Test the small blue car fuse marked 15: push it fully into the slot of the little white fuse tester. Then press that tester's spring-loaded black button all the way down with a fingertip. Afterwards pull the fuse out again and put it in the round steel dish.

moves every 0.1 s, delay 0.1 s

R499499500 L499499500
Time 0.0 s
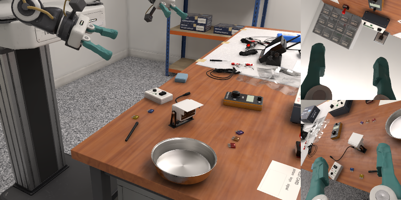C525 R479545428590542508492535407072e423451454 L527544524551543426575520563072e472450544

L502502498499497503500
L506505494496492509500
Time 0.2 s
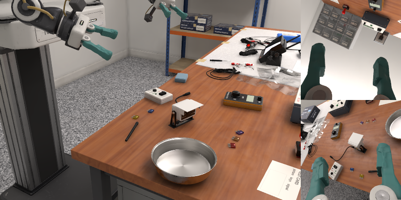C525 R479545428590542508492535407072e423451454 L528544523552544427573522565072e472450543

L511511489493485516500
L515516484490479522500
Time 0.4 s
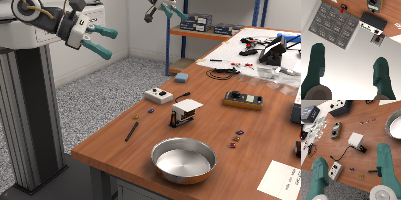C525 R479545428590542508492535407072e423451454 L530547521554546430562534570072e473451542

L514520480488475526500
L510521477487473527500
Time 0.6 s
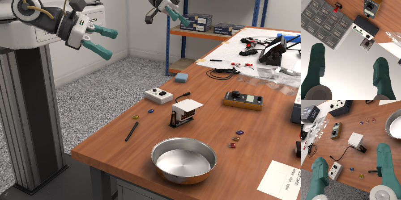C525 R479545428590542508492535407072e423451454 L533551517557551435542550576072e475452540

L503521476486472527500
L498521475486471526500
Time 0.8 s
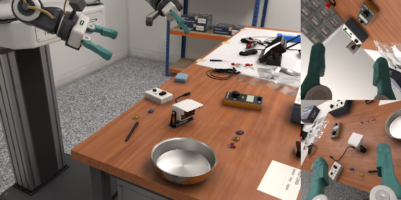C525 R479545428590542508492535407072e423451454 L534555512559555441518562576072e475453537

L493522474485471525500
L491522473485471524468
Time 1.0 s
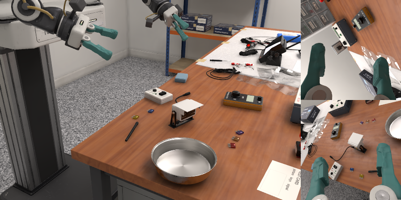C525 R479545428590542508492535407072e423451454 L533560507560560446493571570072e476454534

L490522473484470523500
L491522474484470523500
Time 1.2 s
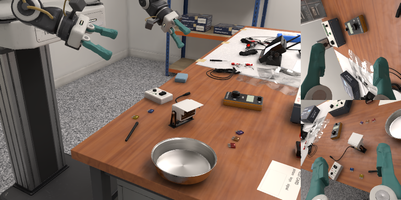C525 R479545428590542508492535407072e423451454 L531564501560564452468574559060e476456530

L490521474484470522500
L489521474484470522500
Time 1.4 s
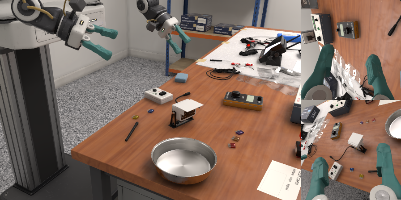C525 R479545428590542508492535407072e423451454 L529568496560568457447573542040e477458527

L487521474484469521500
L485521475485470521500
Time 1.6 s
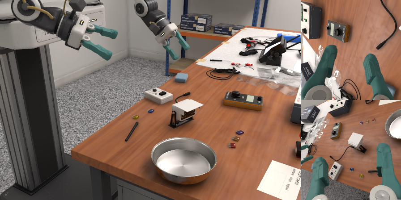C525 R479545428590542508492535407072e422451454 L528572492558571461433570527040e478460524

L482522475485469521500
L480522476486469520500
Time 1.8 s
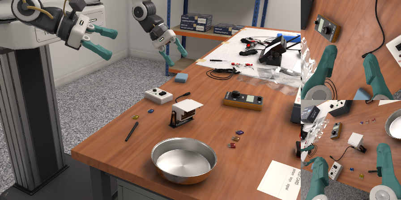C525 R479545428590542508492535407072e422451454 L523577486555577466418558499040e479462521

L478522476486468520500
L476522476487467520500
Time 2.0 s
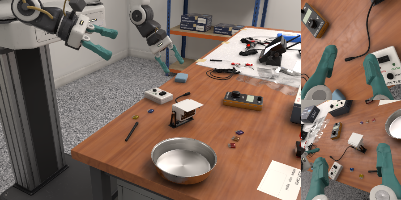C525 R479545428590542508492535407072e422451454 L519582481551581471414545476040e479465517

L474522476487467520500
L471522476488467520500e499515482
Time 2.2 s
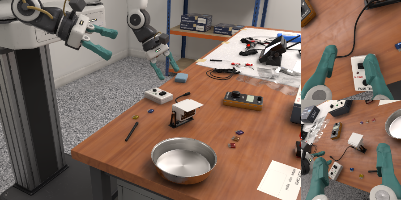C525 R479545428590542508492535407072e422451454 L514586477546585474417531454040e479467513

L469522477489466520500e497515481
L467522478491465520500e493515479
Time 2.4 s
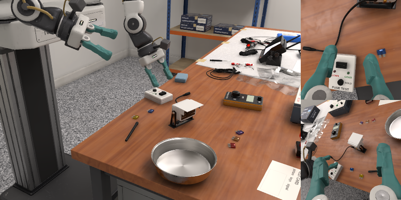C525 R479545428590542508492535407072e422451454 L510590473541588477424520438040e478470510

L469519481492469518500
L474515485494475514500
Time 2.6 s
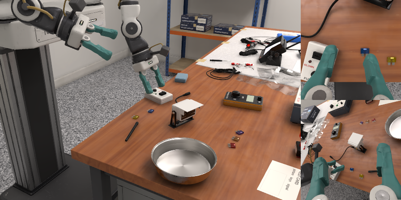C525 R479545428590542508492535407072e422451454 L502595468533593481441505420040e477473506

L484509491496484509500
L492504496
